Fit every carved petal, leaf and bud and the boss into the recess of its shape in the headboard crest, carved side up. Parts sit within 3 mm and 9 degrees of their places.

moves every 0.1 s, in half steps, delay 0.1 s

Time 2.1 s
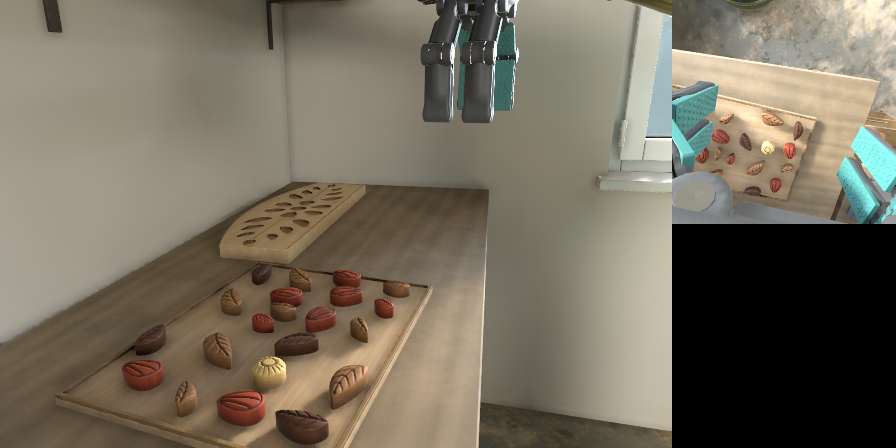C517 R529513362500600500457500410112e572450474

hold
R500504500
R500512500e500514500
R500526500e500528500
R500538500e500538500
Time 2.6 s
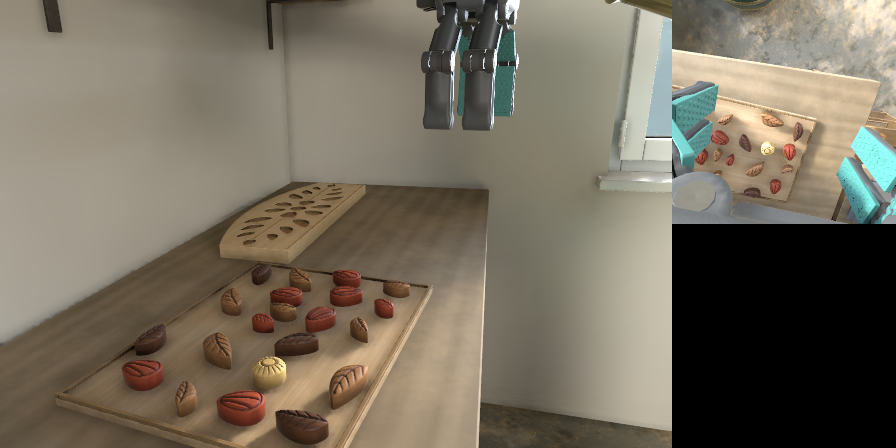C517 R529515361500600500457500410112e572451474

R500546500e500542500
R500552500e499548501
R500546500e499544501
R500538500e500538500
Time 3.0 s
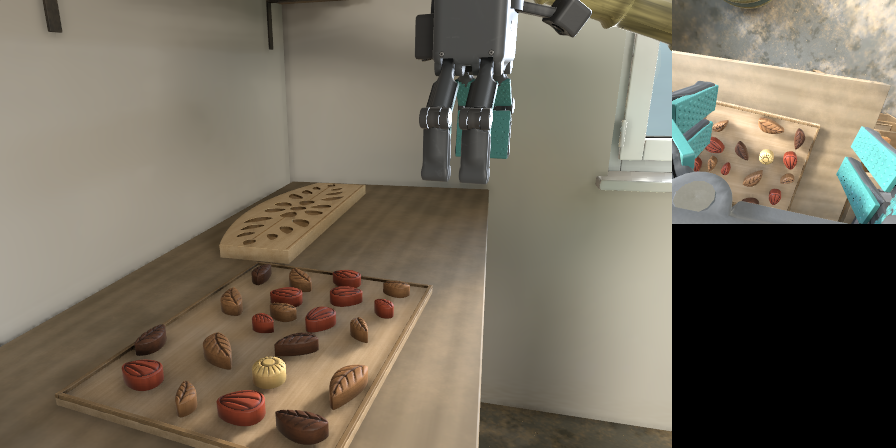C517 R529526362500600500457500410112e572461474

R500536500e500536500
R501536499e500536500
R500536500e500536500
R500534500e501536501
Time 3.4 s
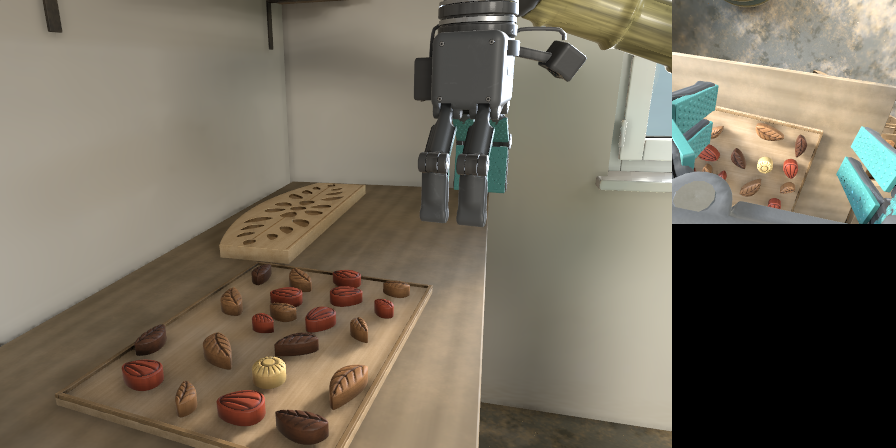C517 R529534362500600500457500410112e572469474

R500538500e500538500
R500538500e500538500
R500538500e500538500
R500536500e500538500
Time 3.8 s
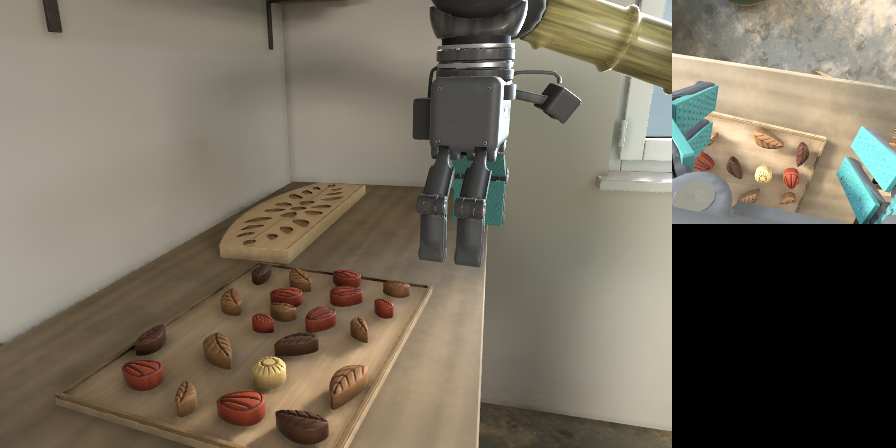C517 R529542362500600500457500410112e572477474

R503534500e500538500
R501530499e503536500
R500522500e503528500
hold
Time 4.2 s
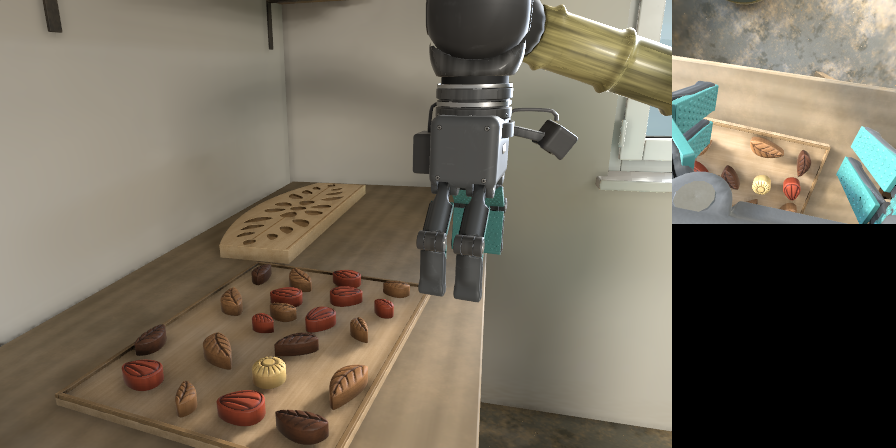C517 R529550361500600500457500410112e572486474

hold
hold
hold
hold
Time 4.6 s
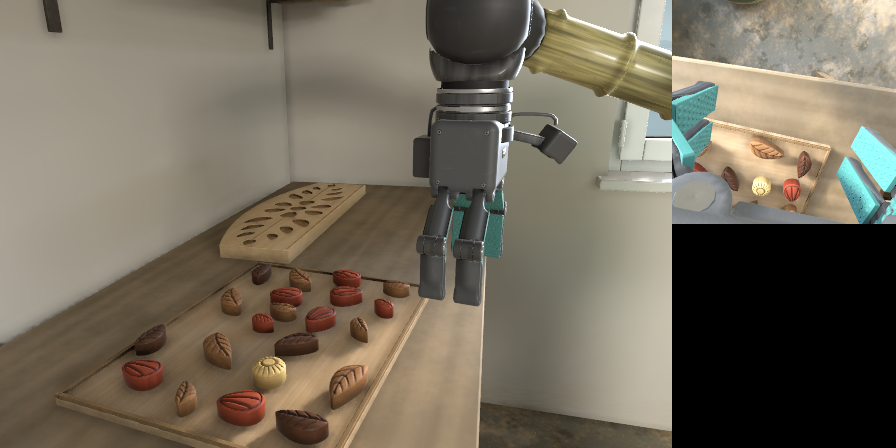C517 R529550362500600500457500410112e572487474

B501500501
B510500509
B524501524
R494504500 B537501538
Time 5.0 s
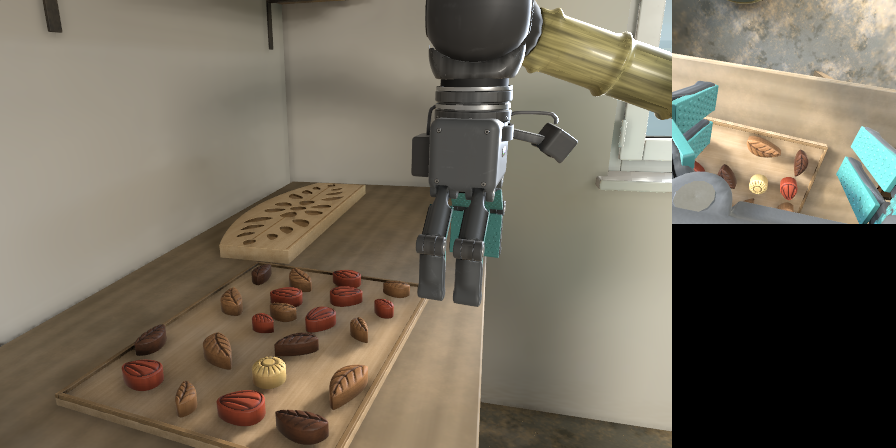C517 R528550359499600500459499409112e569487473

B544502543
B543502544
R503500497 B535501535
R501500499 B521500520
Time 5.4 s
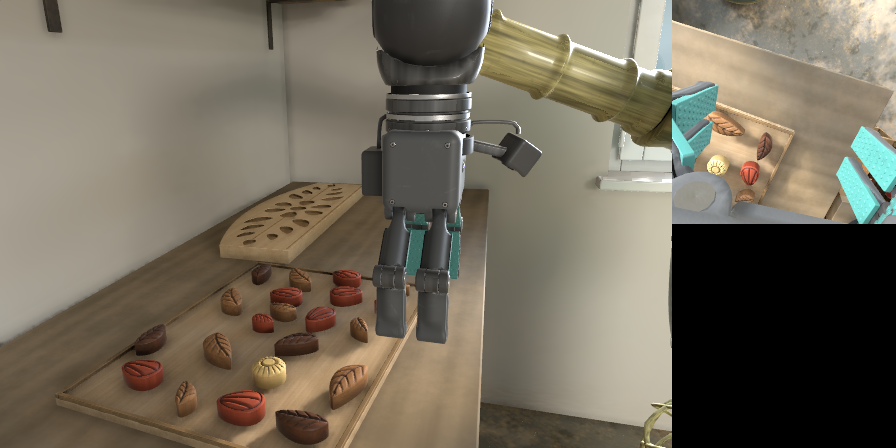C517 R516550346500600500471500404112e544487464

hold
R506496503
hold
hold
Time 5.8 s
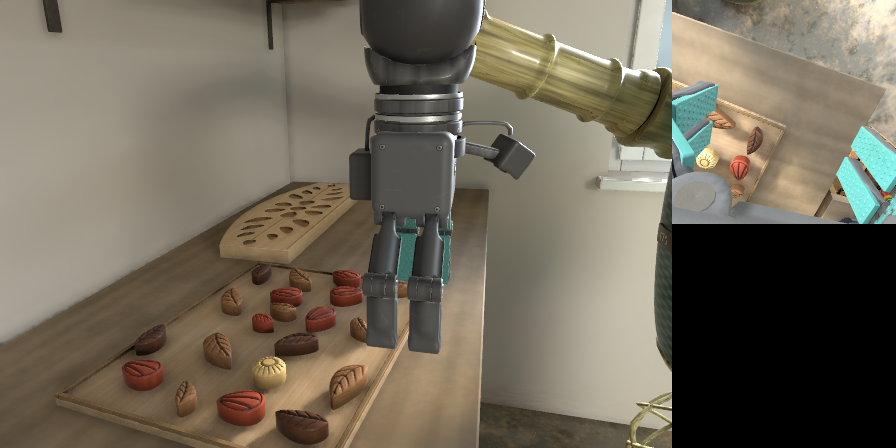C517 R514550343500600500474500404112e537487461

hold
hold
R490504512500510500500
R474512528500524500500
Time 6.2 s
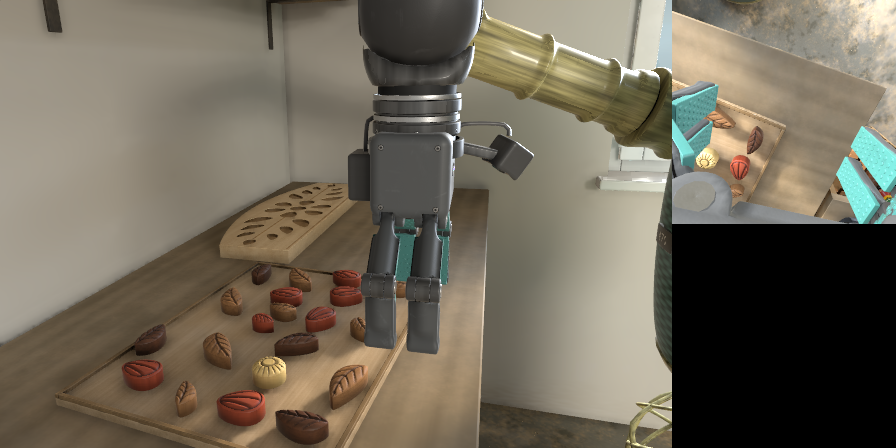C517 R514550344500600500473500404112e537487461

R456520547500538500500
R440528562500550500500
R427536577500556500500
R421542586500556500500
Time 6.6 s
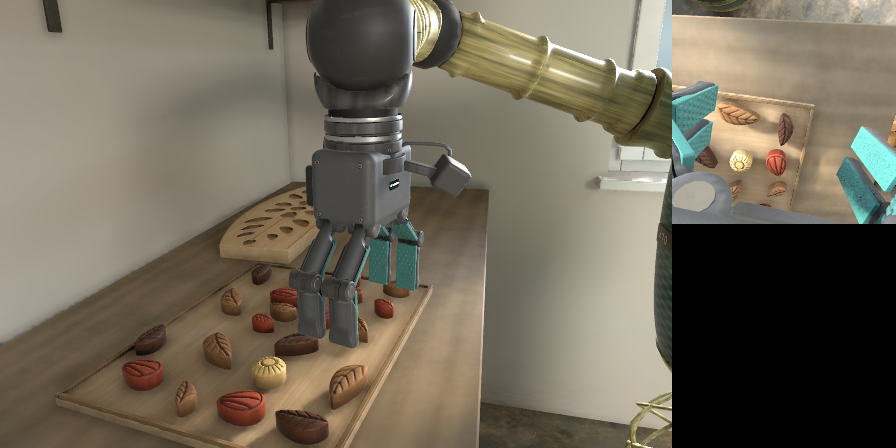C517 R503556355500600500443500418112e537488469

R420546587500556500500
R421550583500556500500
R432554573500554500500
R445556558501550501460
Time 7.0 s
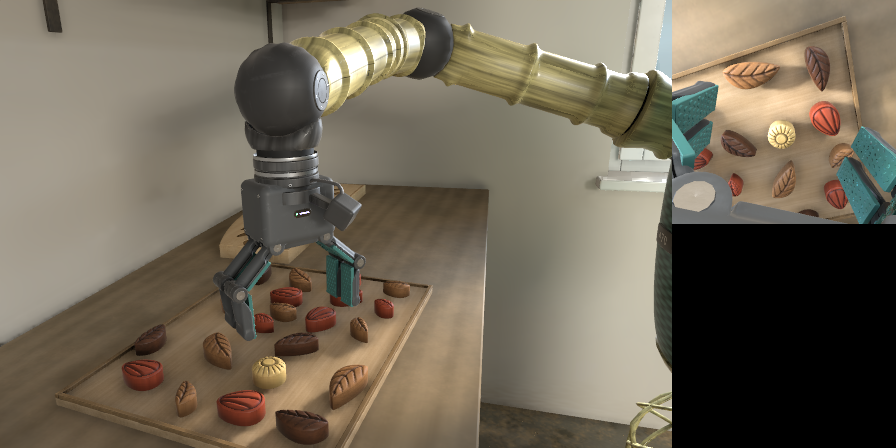C517 R485567374501600500414500450112e537492481

R464548537501540501460
R483536517500526503460
R494518506500512503460
R500504500500504500470
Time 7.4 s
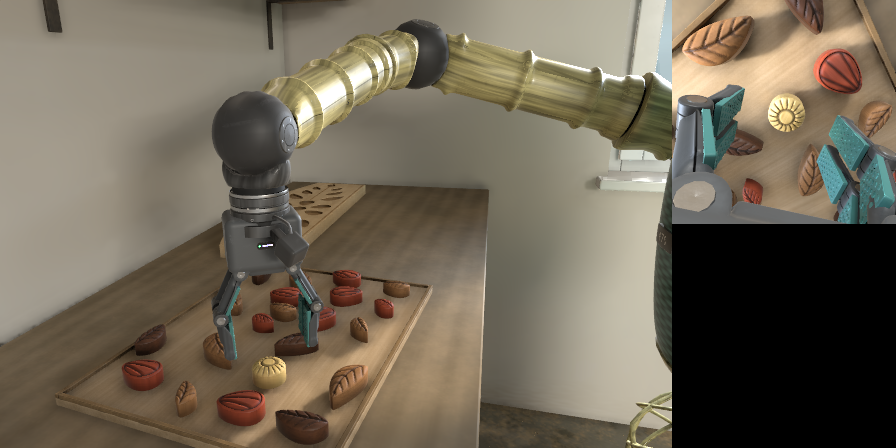C517 R478577382500600500403500474069e536496485

R501500499500500500500
R500500500
hold
hold
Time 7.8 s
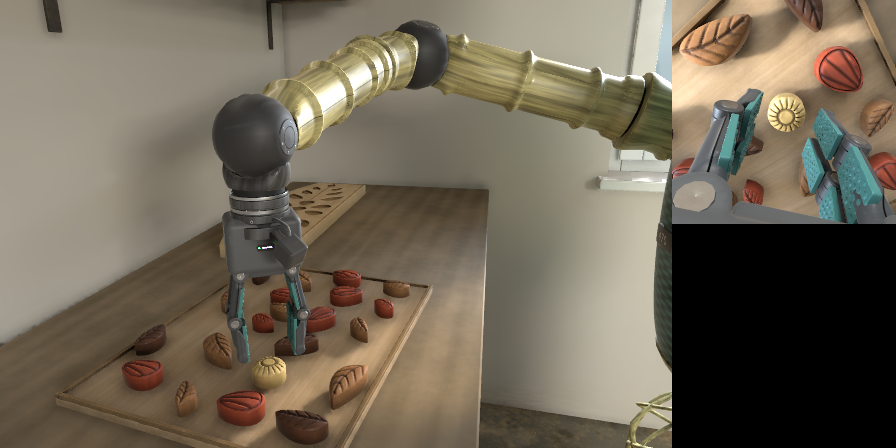C517 R478577382500600500403500475050e536496485

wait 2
R499516499
R497530497
R497534497
R499528499
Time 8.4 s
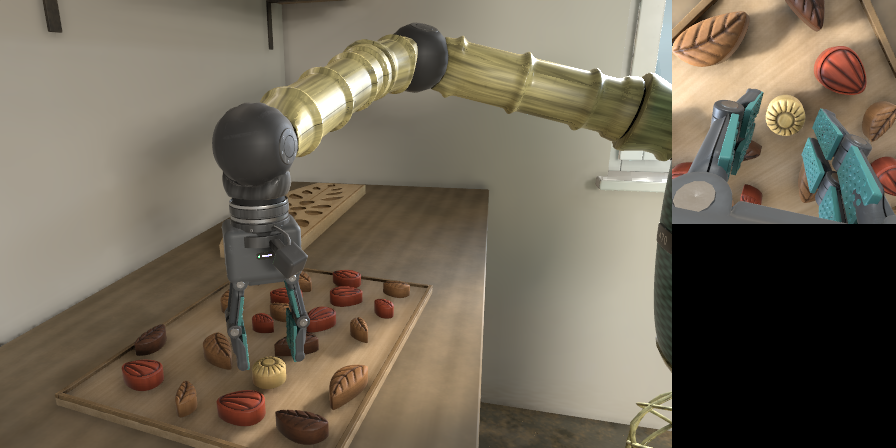C517 R478580382500600500403500475050e535498485

R500520500
R500512500500500500481
hold
hold
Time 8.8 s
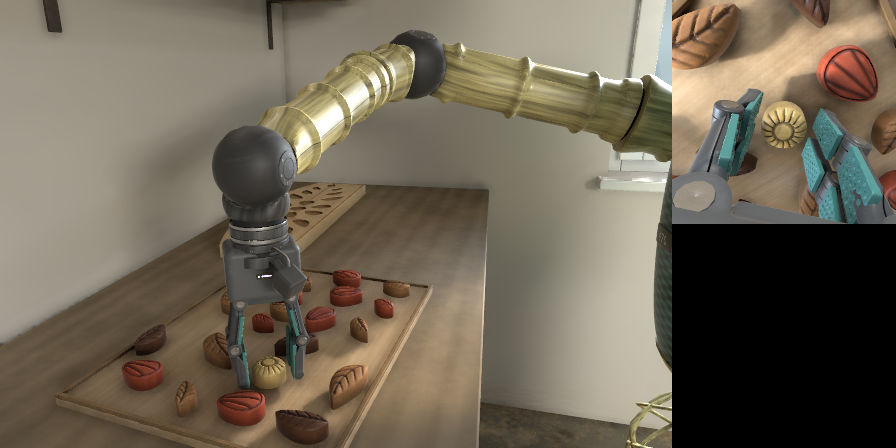C517 R478585381500600500403500475050e535501484

hold
hold
hold
hold
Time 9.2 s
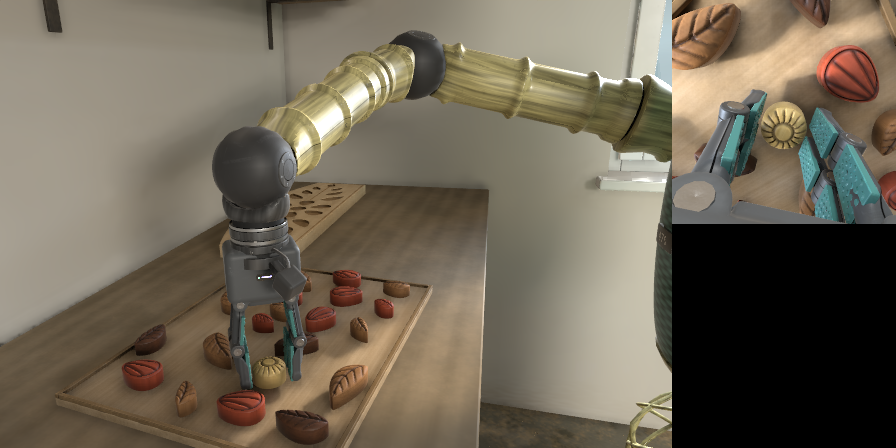C517 R478585381500600500403500475037e535501484

hold
R500498500
R500482500
R501464504500500500490
R502444526
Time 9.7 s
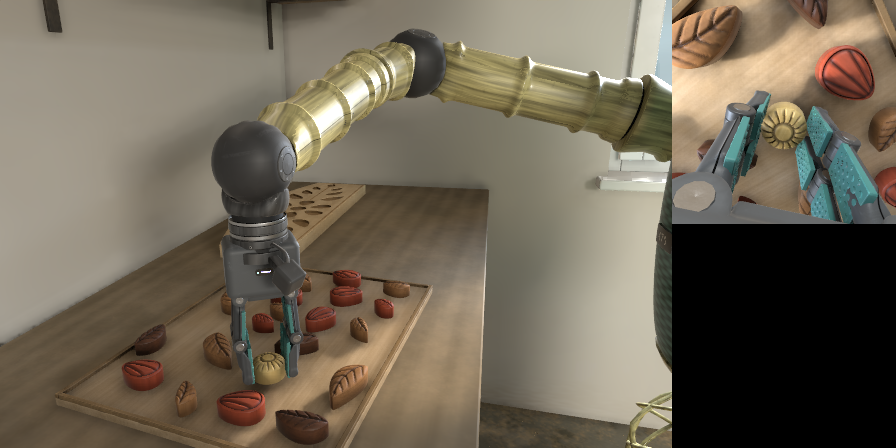C517 R478582381500600500403500475037e535500484

R500436555500502500500
R499452592500504500500
R498476617501504499500
R498490629501506499500
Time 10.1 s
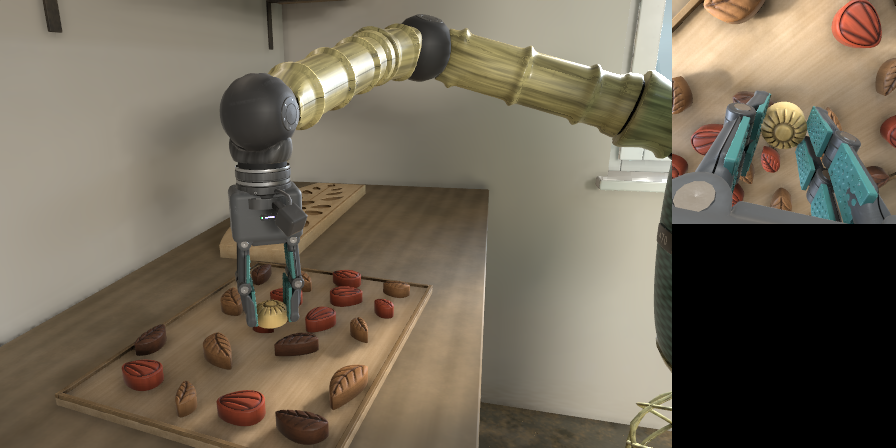C517 R478571397499600500403499476037e539493495

R498498632501508499500
R498500632501508499500
R498500632501510499500
R500498630500510500500
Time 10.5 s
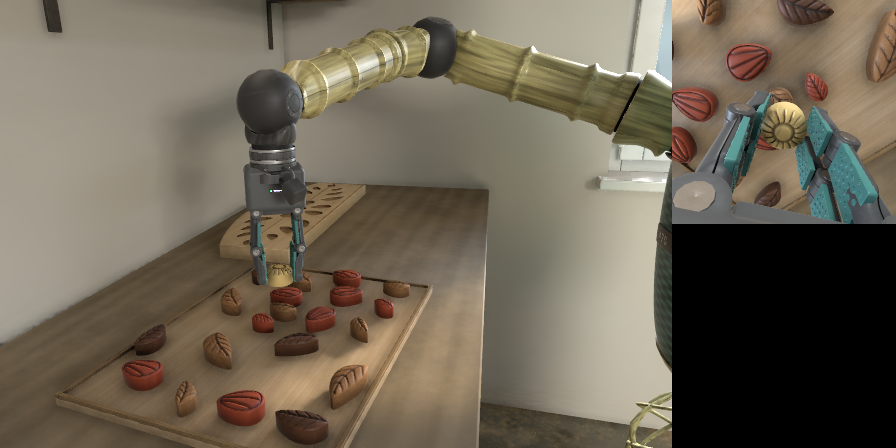C517 R477571426500600500402500482037e548492517

R500498630500510500500
R500500630501510499500
R497500630501510499500
R497500630500510500500
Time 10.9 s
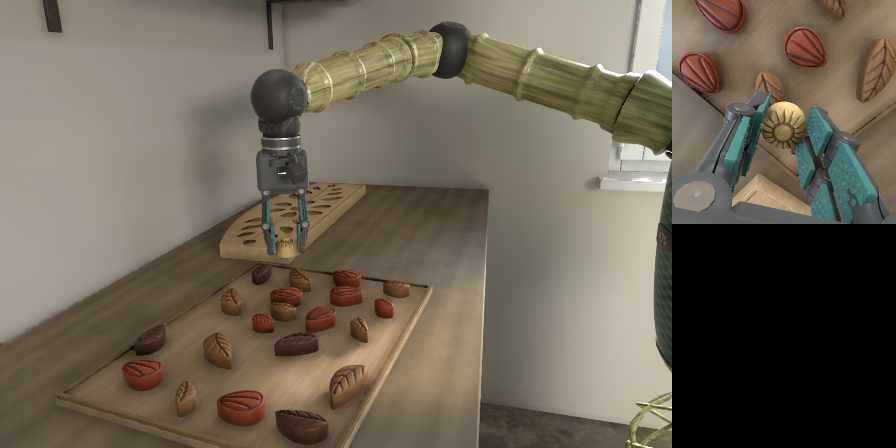C517 R477570455500600500401500490037e560493537

R497500630500512500500e556514568
R498498629501510499500e554518562
R498498629501510499500
R498500629503510500500
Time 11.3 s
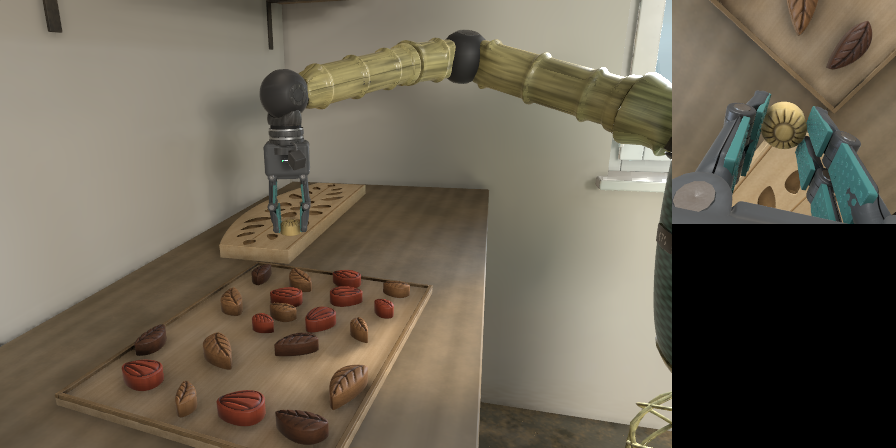C517 R477570484500600499400500498037e572496552

R498500629501510501500
R498498629500510500500
R498498629500510500500
R498498629503510500500
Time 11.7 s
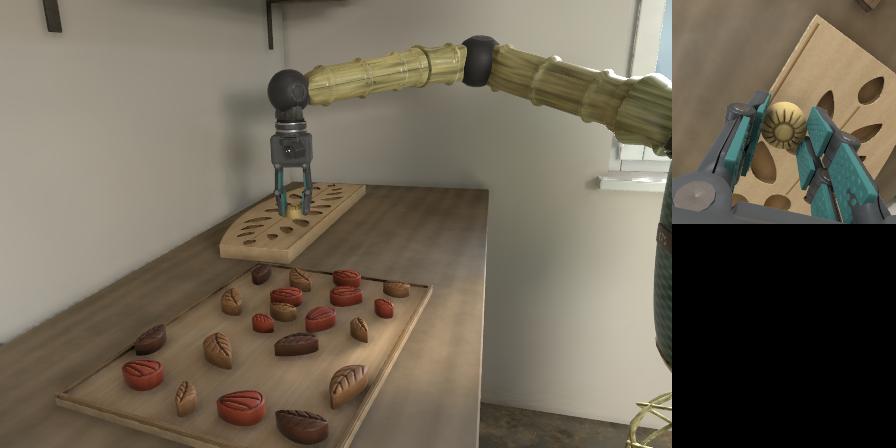C517 R476570514500600499400500506037e584499563

R498498629503510500500
R497500627501510501500
R497500627501510501500e526518522
R498504617503508500500e519520517
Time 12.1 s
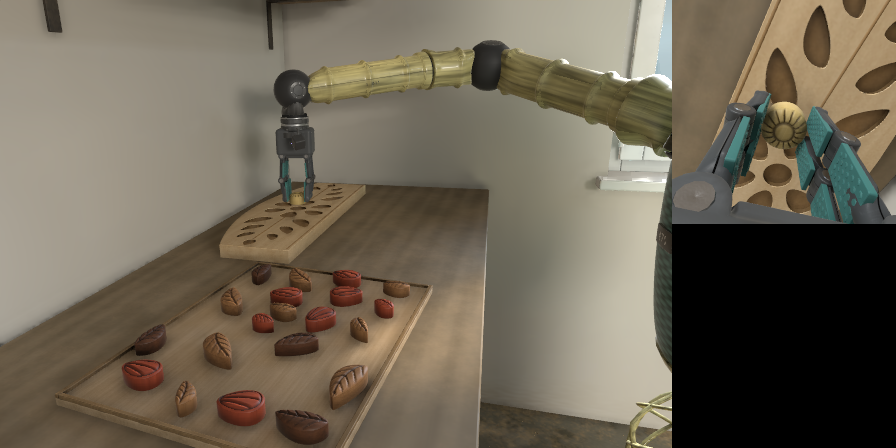C517 R476571543500600499401500513037e592501569

R499510603503506500500
R498510574
R497506544500502500500
R498504518
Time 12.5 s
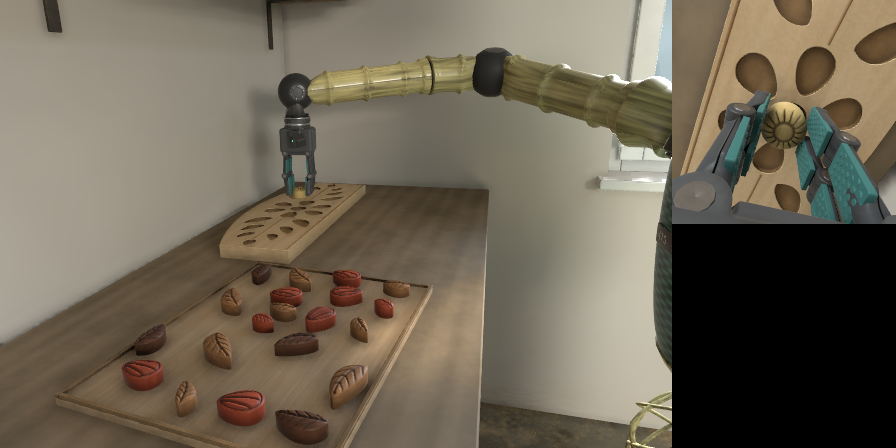C517 R476573563500600500401500517037e595505572

hold
hold
hold
hold
hold
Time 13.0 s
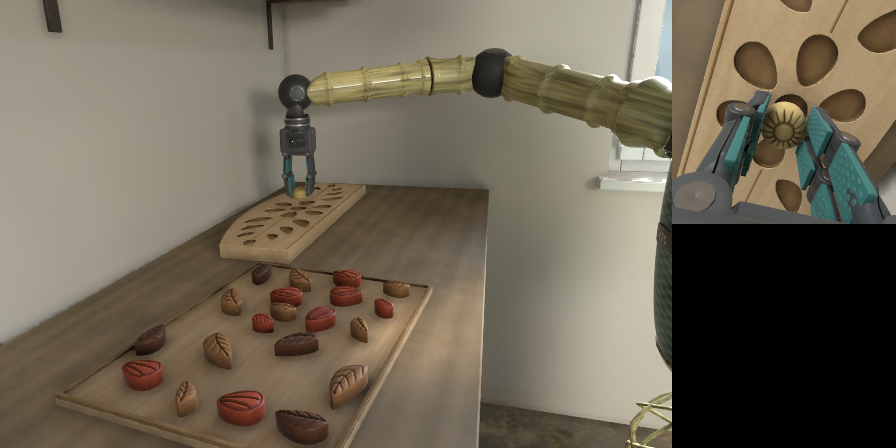C517 R476573565500600500402500518037e595506572

R499496496
hold
hold
hold
R497510500
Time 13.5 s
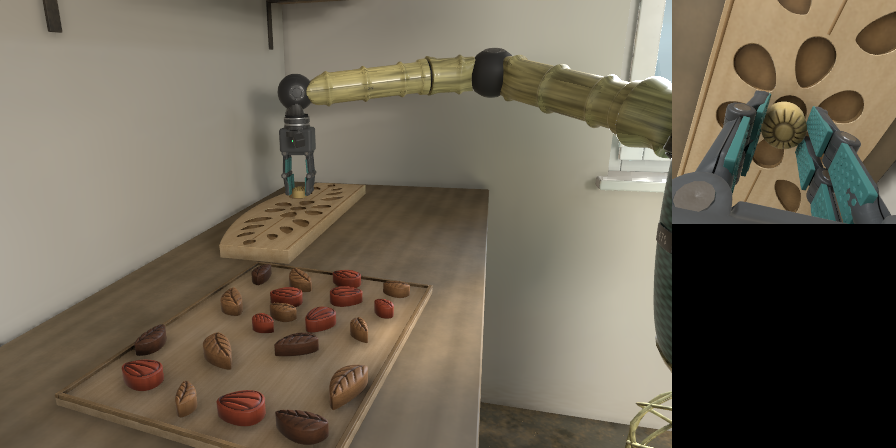C517 R476573564500600500402500518037e595505572

R493520501
R493524501501500501500
R494520503
R496518501
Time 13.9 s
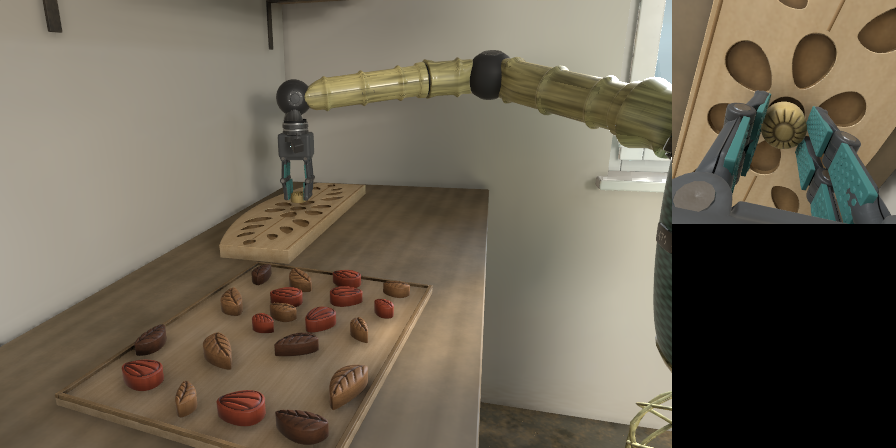C517 R475577565500600500402500517037e594507572

R499520499
R500516497
R502506496
R501502499
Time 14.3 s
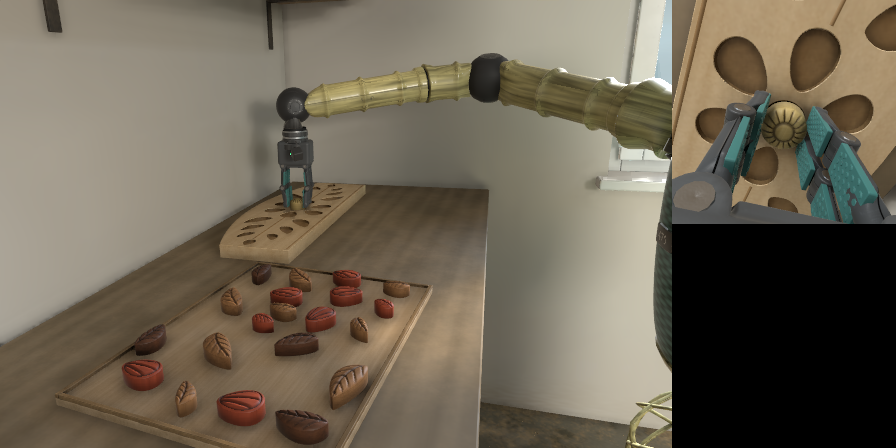C517 R474581565500600500402500518037e593509572

R501502501
R500502503
R496500501
R499502499
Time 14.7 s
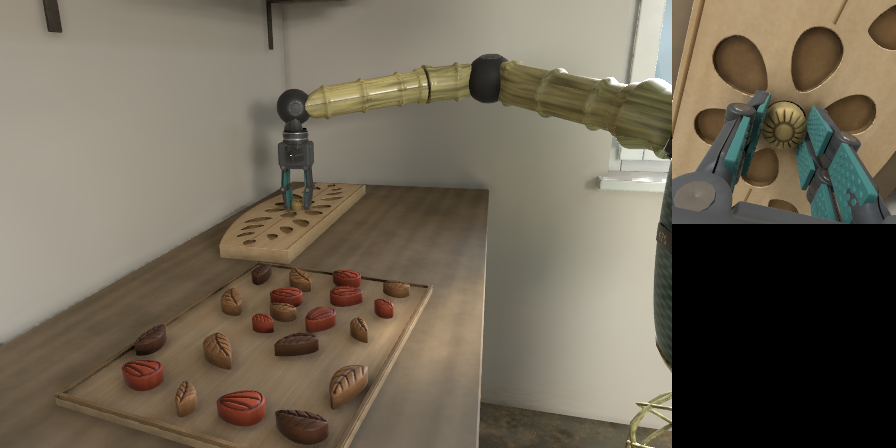C517 R474582565500600500402500518037e594509572

R500504497
R501504499
hold
hold
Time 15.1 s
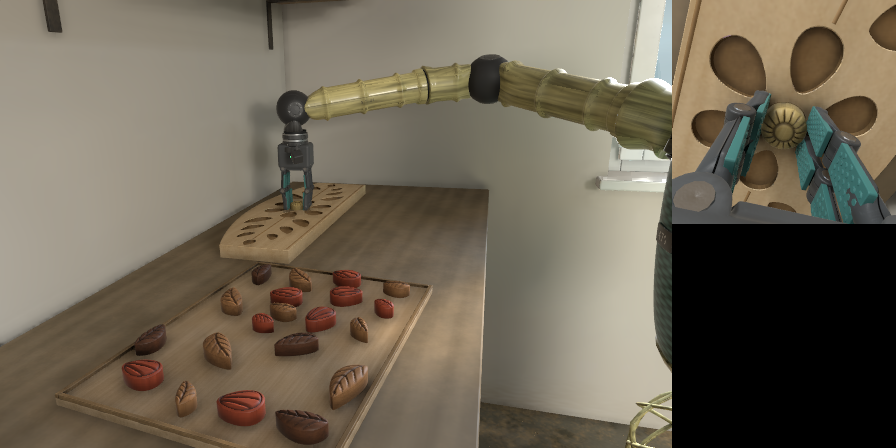C517 R474582565500600500402500518037e593509572

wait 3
R500500500
hold
hold
R500500500500500500510
R500500500500500500508
hold
hold
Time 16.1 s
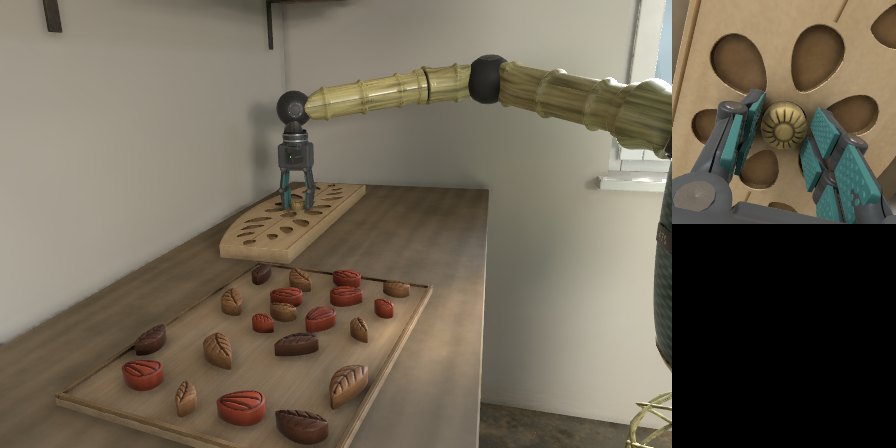C517 R474583565500600500402500518046e593509572

R500496497
R500482497
R502466493
R505452468
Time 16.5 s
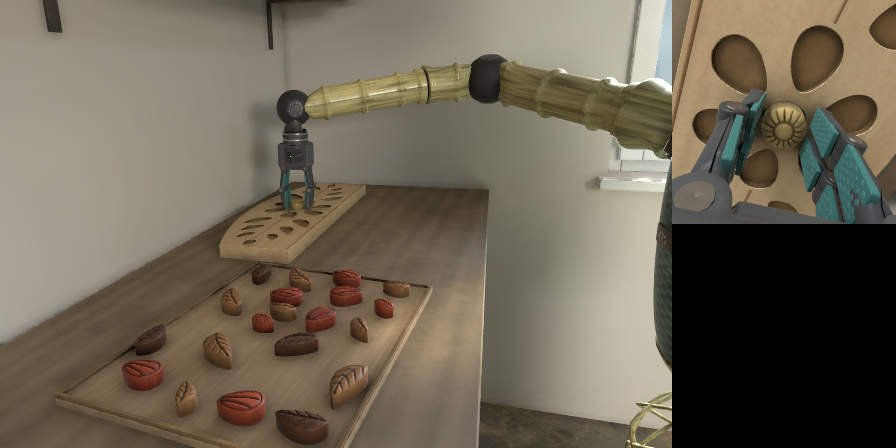C517 R474581565500600500402500518045e594509572

R510450438500502500503
R512462406500504500500
R516482383501506499500
R516494372500510497500
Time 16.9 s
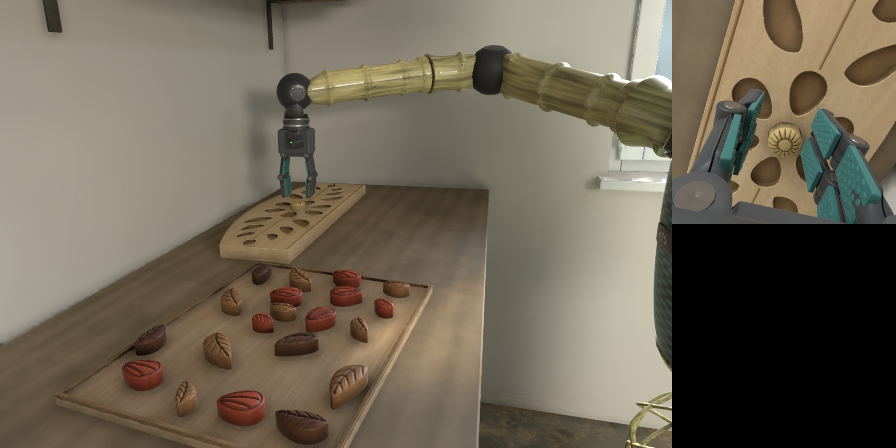C517 R476572552499600500402499519048e595503571

R516500372499512499500
R517500373499514499500e478490482
R517500373499514499500e471492478
R517500370499514499500
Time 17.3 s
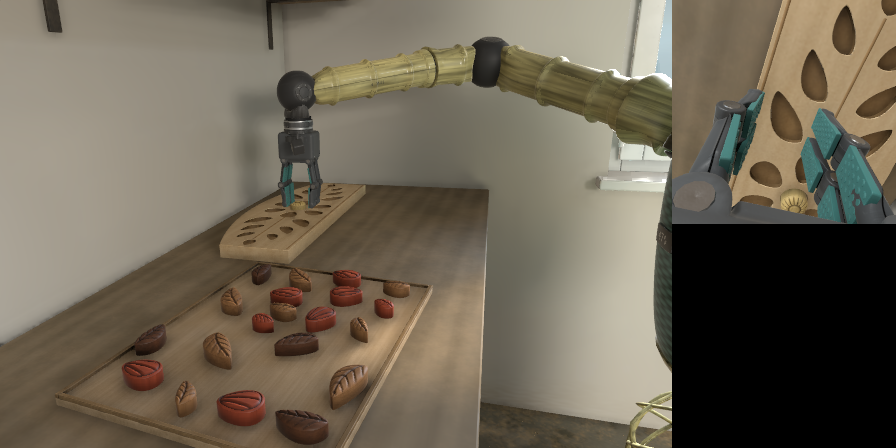C517 R479571524500600501404499528048e591499567

R516498372499516501500
R516500372499516501500
R516502372499514499500
R516500372499514499500
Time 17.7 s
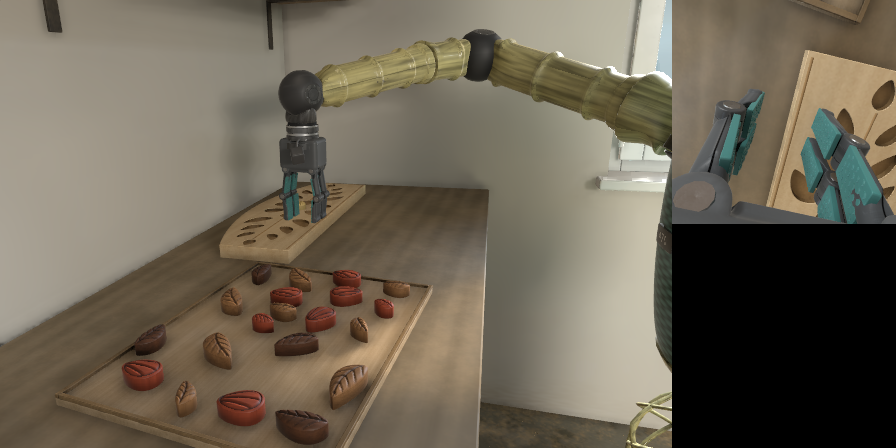C517 R483571496499600501408499539048e583495560

R516500372499514499500e452486452
R517498373499514499500e450488448
R517500376500514500500e451484442
R517500373499514501500
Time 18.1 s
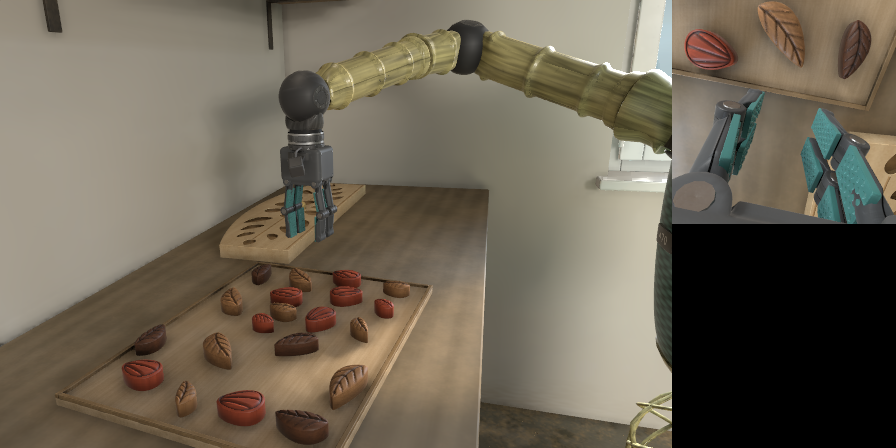C517 R487571468500600501413500549048e572491549

R517500370499514501500
R517502373499514499500
R516508377499514499500
R513518389499512501500
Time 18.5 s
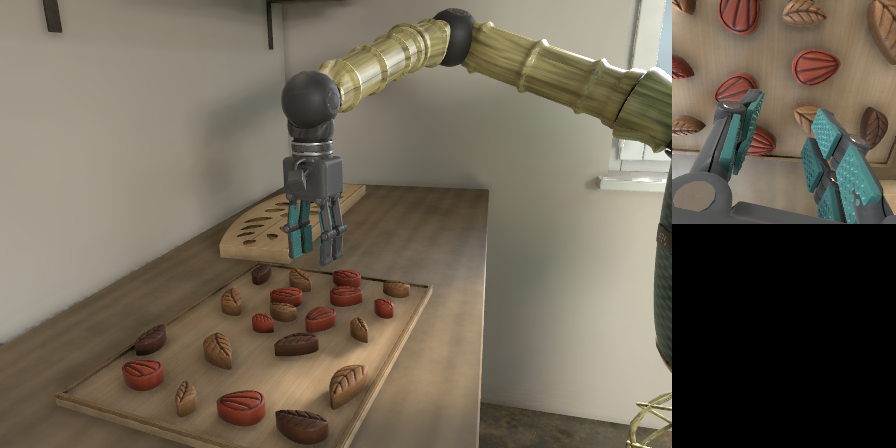C517 R490571439500600501419500558048e560486533

R512526406499510501500
R510528432
R504522460499504499500
R500512483
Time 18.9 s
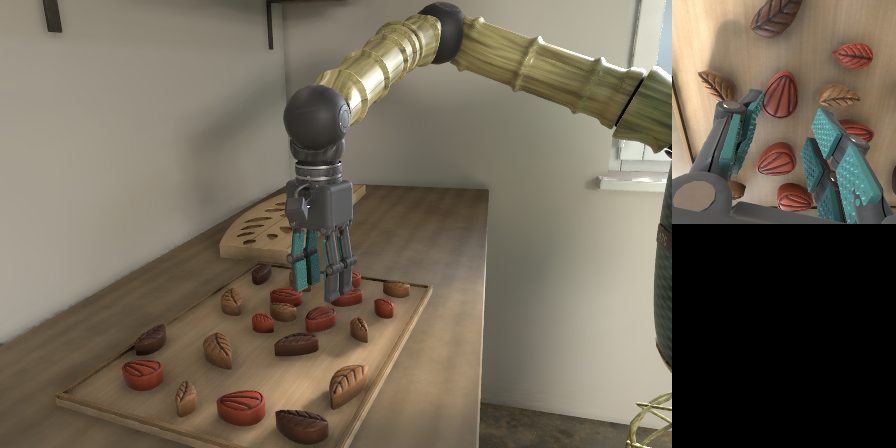C517 R493576418500600501423499564048e551486518

R502504496499500501500
hold
hold
hold
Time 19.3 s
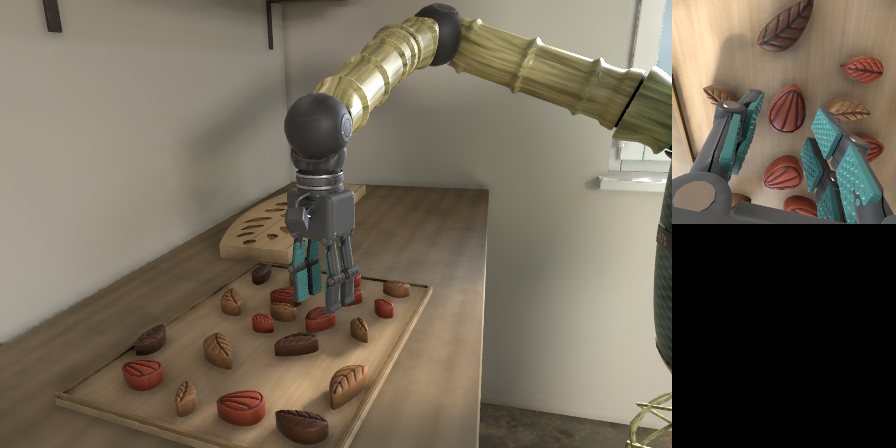C517 R493578416500600500424500565048e550487516

hold
R497510503500498500500
R494522503
R496528501e492522500
R499526499
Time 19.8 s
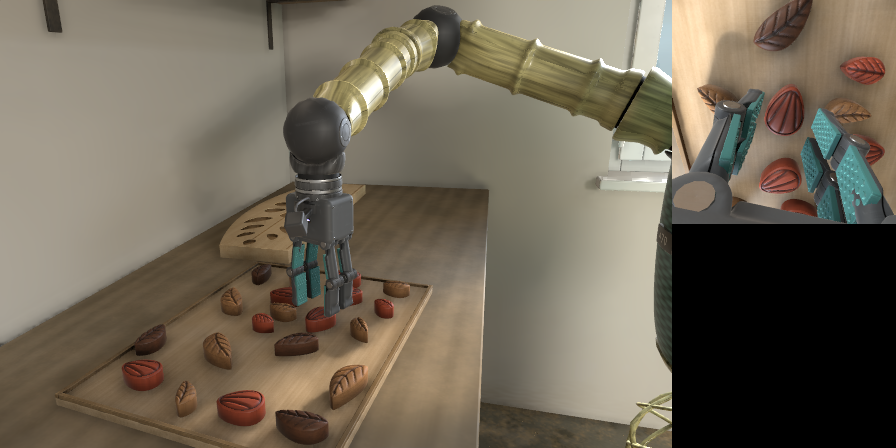C517 R493580416500600500423500564048e550488517

R500518500
R500510500500498500481
hold
R500502500
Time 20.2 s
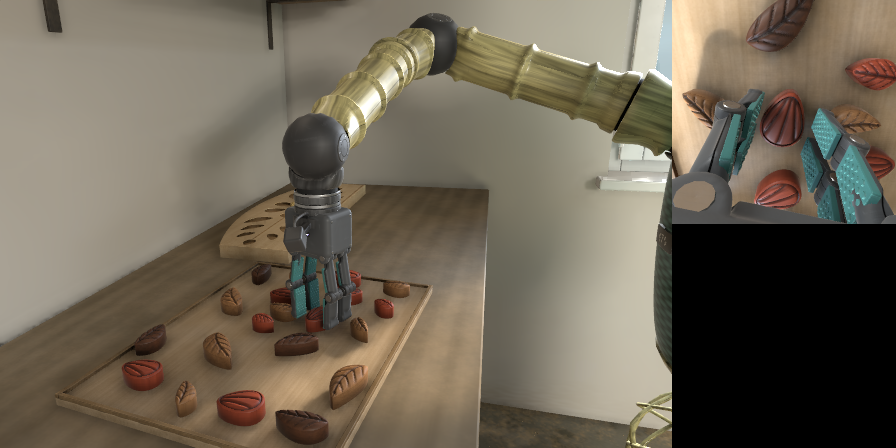C517 R492585416500600500423500564046e548491517

hold
R501498499
R501484499
R501466504500500500490
R499446525
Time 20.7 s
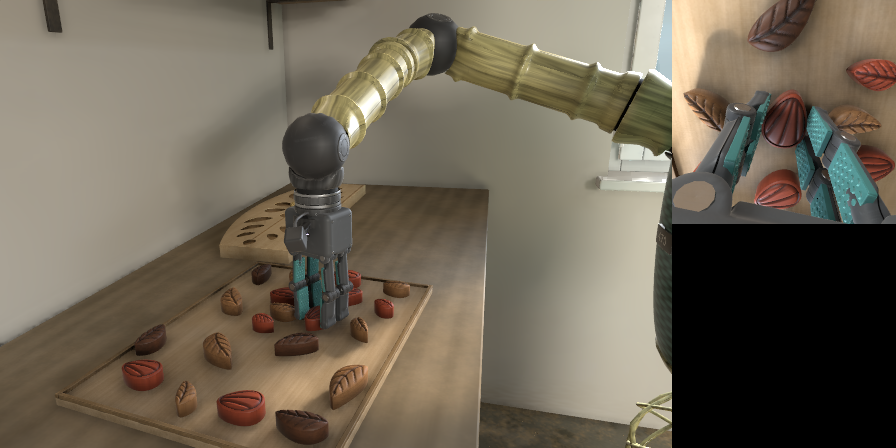C517 R493584416500600500423500563036e549490517

R494438552
R492454588500498500500
R490476614500496500500
R488490627501494499500
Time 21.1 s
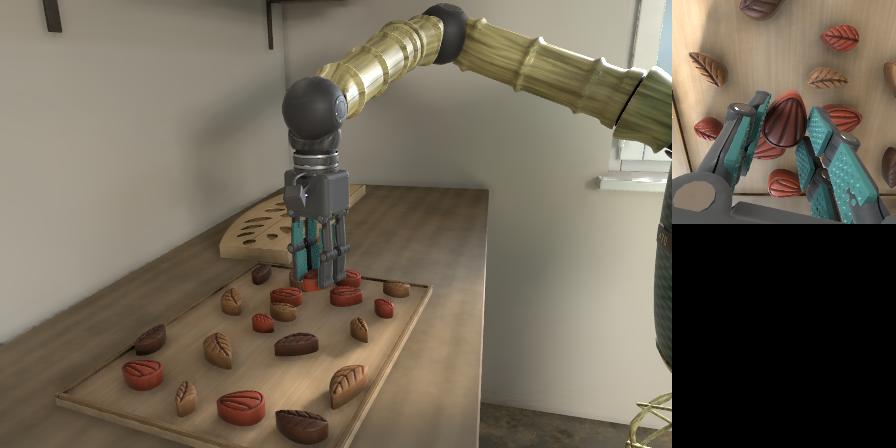C517 R492572428499600500422500563036e556486526

R491498627501492499500
R490500626501492499500
R488500627500490500500e555522572
R488500627501490501500e555526569
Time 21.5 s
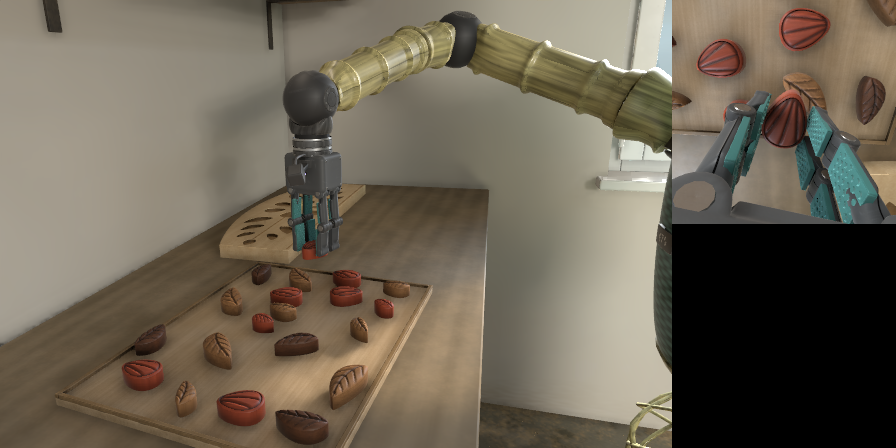C517 R489571456500600500419500558036e568488544

R491500627503492500500e555520561
R490498626501492499500
R488498624500490500500
R488498627501490501500
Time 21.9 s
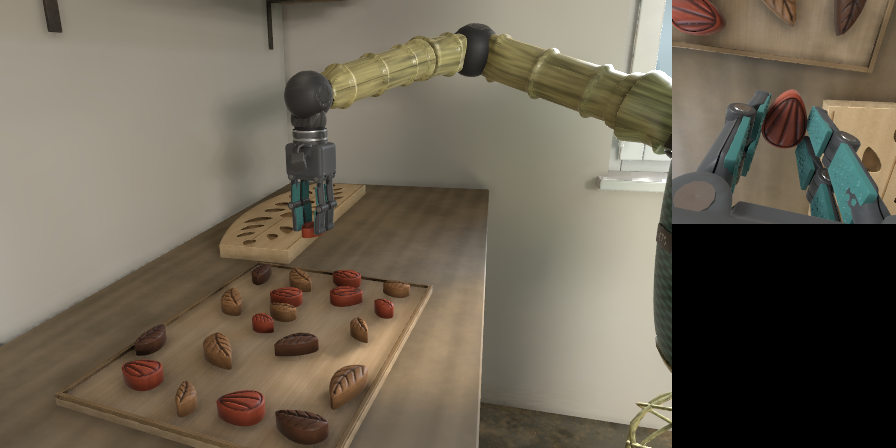C517 R487571485500600500415501553036e580493558

R488498627501490501500
R488498627503490500500
R490500626503492500500
R488498624501492501500
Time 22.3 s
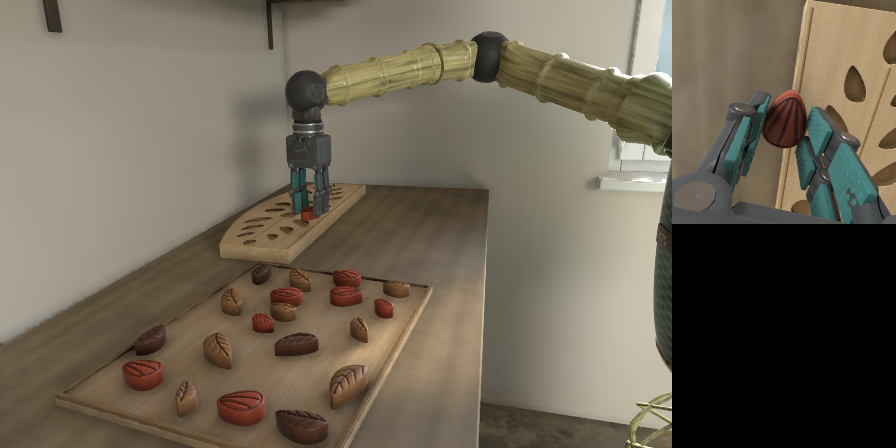C517 R485571514500600500411500545036e591497567

R488498624500490500500e528522523
R488498627500490500500e525522520
R488500627501490501500e521516516
R488500624503492500500e514518512
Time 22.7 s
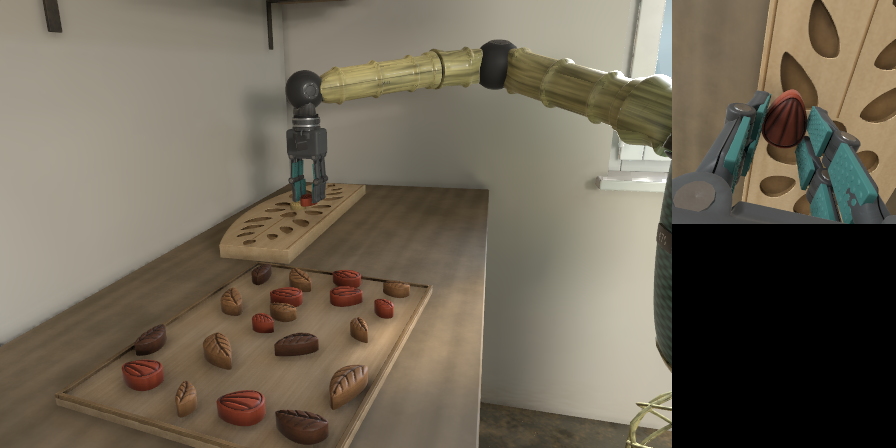C517 R482571542500600499408501539036e598501573

R488502621503492500500e507516507
R489510613503492500500
R490514597501494501500
R494516569
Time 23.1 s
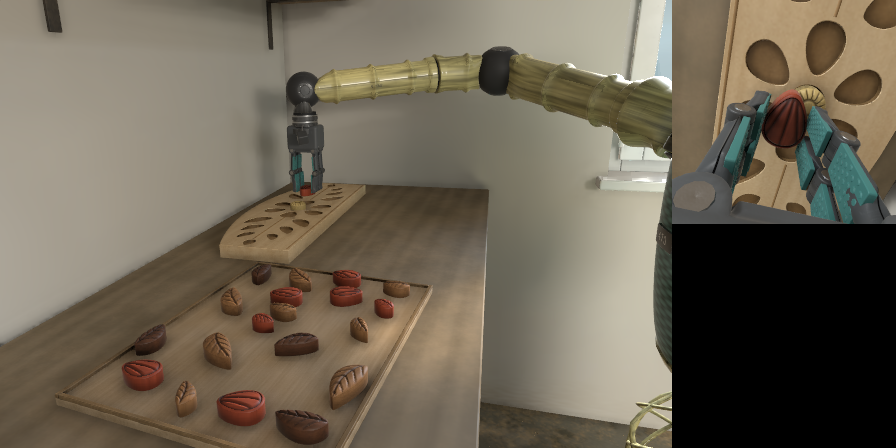C517 R480572570501600499406501533036e600505574

R495514541
R497506517504498502500
R499500501503498500500
hold
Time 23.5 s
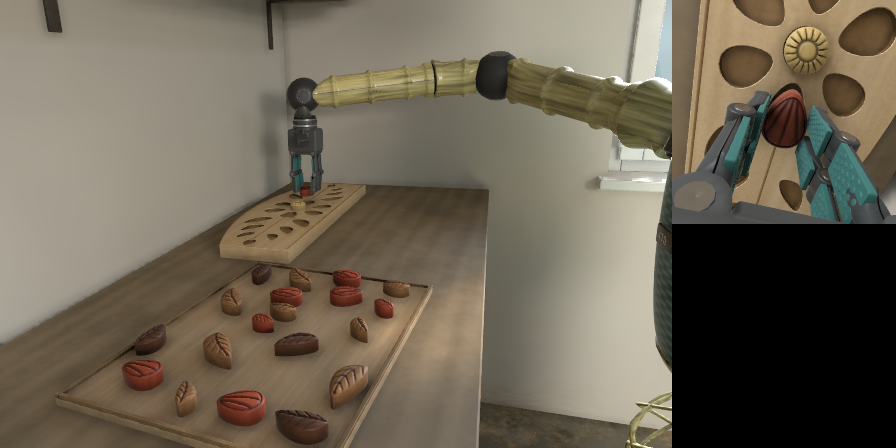C517 R479575581500600500405500531036e599507575

hold
R499510499
R497522497
R497526497
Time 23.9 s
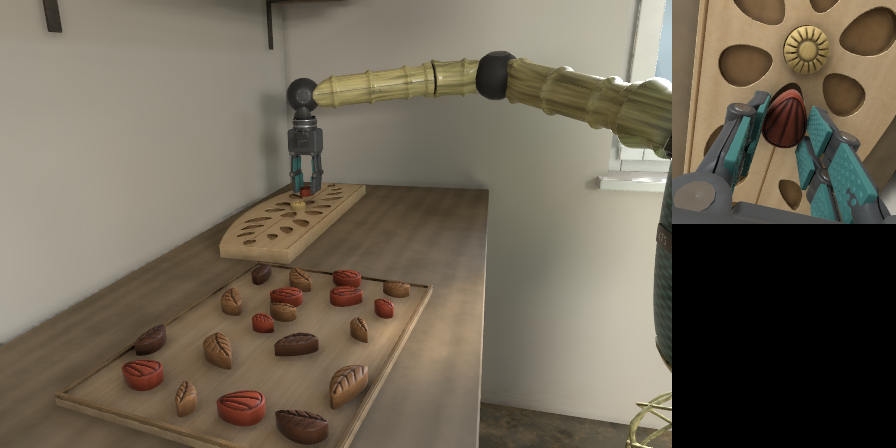C517 R479576581500600500405500531036e599507574

R499520499
R500512497
R500506494
R501502499
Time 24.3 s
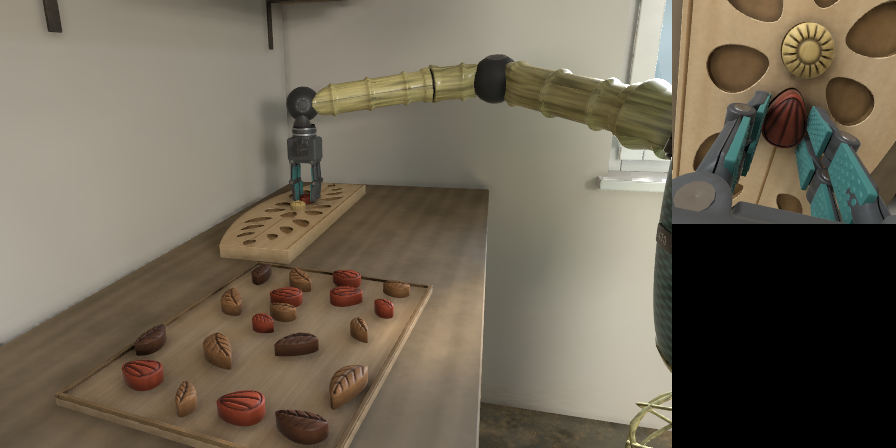C517 R479581580500600500405500531036e598509574

R504500502
R500502503
R496502501
R499504499
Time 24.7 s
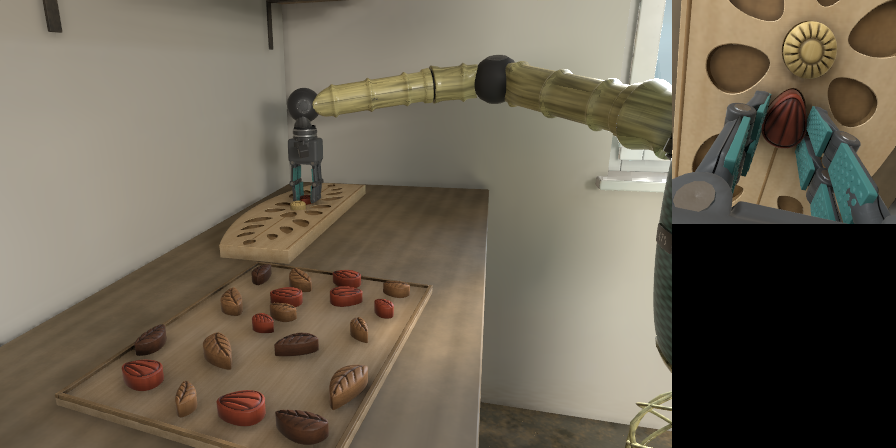C517 R479582581500600500405500531036e598510575

R500504497
R501504499
hold
hold
R501502499500500500510
